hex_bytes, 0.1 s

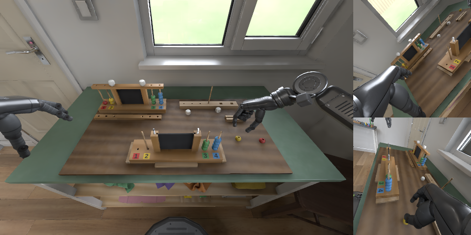R 255 382 316, -19 94 -27, -83 -1 55, 19, tips 15 23 125, 15 71 126, 7 43 74, -10 40 66, -21 39 59. L -333 264 196, 0 100 0, -26 0 -97, 96, tips 15 12 123, 21 -106 124, 4 -106 125, -13 -107 122, -28 -104 102. Base. Head 0 37. Camera 487, 0 72 69, 100 0 0

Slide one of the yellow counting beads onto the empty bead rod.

7AD7DE8878168157E2CD4800800800800800800800800800800800800800800800800800800800800800000800800800800800800800800800800800800800800800800800800800800
